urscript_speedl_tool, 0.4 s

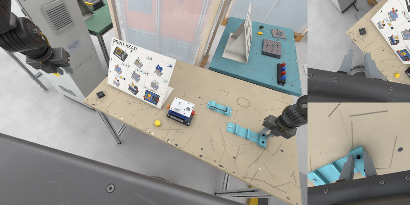R 581 684 275, 0 100 0, 77 0 -64, 22. L -353 379 418, -6 92 38, 99 0 15, 27. Base. Head 14 55. Camera 1574, 0 82 57, 100 0 0

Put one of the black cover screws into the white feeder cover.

speedl(in_tool([0.000, 0.000, -0.001, 0.00, 0.00, 0.00]), a=5) # right
rq_move(255) # right
speedl(in_tool([0.000, 0.000, 0.000, 0.00, 0.00, 0.00]), a=5) # left
rq_move(193) # left
set_base([0.000, 0.000, 0.000])
set_head([0.00, 0.00])
